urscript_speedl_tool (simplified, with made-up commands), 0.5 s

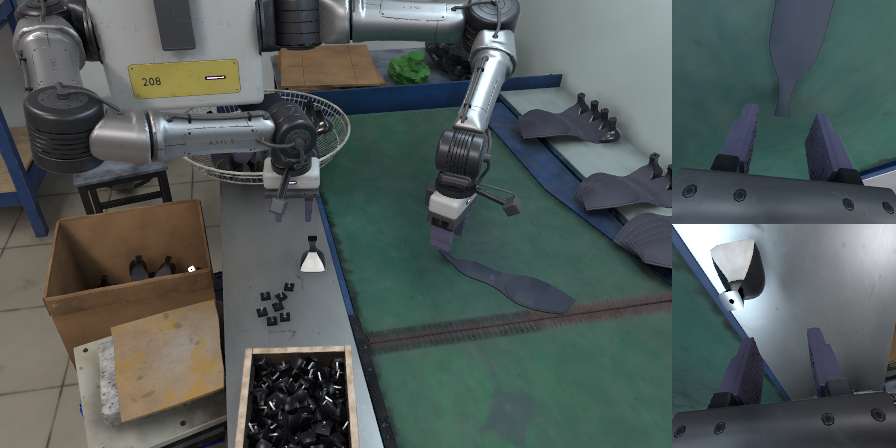R -74 591 811, -1 100 8, -100 -1 -4, 42. L 211 628 789, 0 100 -1, -56 -1 -83, 46. Camera 677, 0 61 79, 100 -1 0

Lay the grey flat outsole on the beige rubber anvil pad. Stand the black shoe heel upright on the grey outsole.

right: speedl(in_tool([0.026, -0.017, -0.001, 0.02, 0.00, 0.01]), a=5)
right: rq_move(140)
left: speedl(in_tool([0.000, 0.000, 0.000, 0.00, 0.00, 0.00]), a=5)
left: rq_move(131)
